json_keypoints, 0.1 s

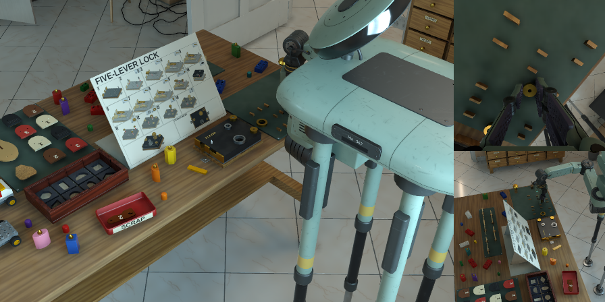R 547 -307 826, 0 0 -100, -86 -51 0, 23. Base. Camera -488 1015 1960, 56 -54 -63, -70 -71 0
{"arm": {"points": [546.8, -307.4, 946.4, 565.1, -296.7, 826.4, 528.3, -318.3, 826.5]}, "base": [0.0, 0.0, 0.000]}

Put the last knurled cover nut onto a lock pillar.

{"arm": {"points": [546.7, -307.4, 955.4, 561.6, -298.8, 835.4, 531.8, -316.2, 835.5]}, "base": [0.0, -0.1, 0.000]}
